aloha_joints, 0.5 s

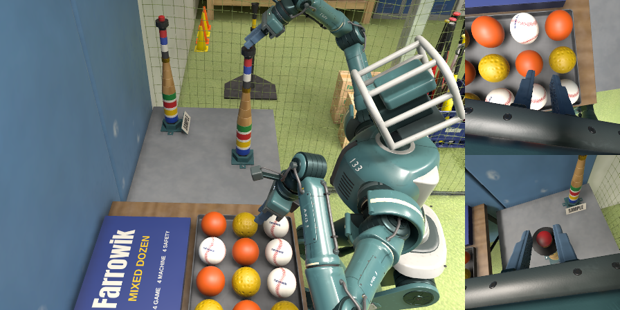R joints 150 52 -104 90 -76 85 32, 483 -276 497, 70 9 -71, 13 -99 0, 33. L joints 110 69 -65 132 104 -103 58, 345 249 294, 42 -6 -91, -13 -99 0, 24. Torso joints 199. Base. Camera 305 870 1030, 14 -74 -66, -98 -21 2
[1.921, 1.204, -1.141, 2.310, 1.819, -1.801, 1.017, 0.22, 2.626, 0.905, -1.814, 1.579, -1.329, 1.491, 0.553, 0.30, 0.199, 0.000, 0.000, 0.000]

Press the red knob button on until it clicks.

[1.921, 1.205, -1.141, 2.310, 1.819, -1.801, 1.017, 0.22, 2.638, 0.932, -1.794, 1.614, -1.375, 1.434, 0.576, 0.00, 0.199, 0.000, 0.000, 0.000]
